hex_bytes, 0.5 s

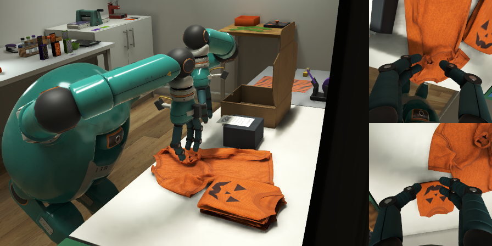R -9 479 993, 4 100 7, 48 -9 87, 34, tips 0 -26 146, 12 25 147, -12 25 147. L 48 468 1204, 10 99 -14, -9 -13 -99, 34, tips 0 26 146, 12 -25 147, -12 -25 147. Base. Camera 1408, -1 38 93, 100 3 0

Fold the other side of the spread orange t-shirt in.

800800800800800800B9C8008008008008008008008008007FD7FB802800800800BB480080080080080080080080080081871F800
